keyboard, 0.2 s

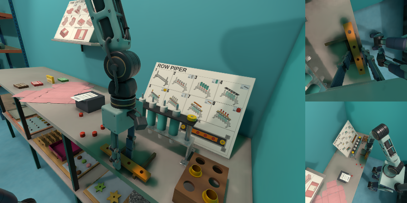R -64 331 324, 0 100 0, -58 0 -81, 41. Base. Camera 1165, 3 39 92, 100 -8 0

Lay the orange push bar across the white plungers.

> x27
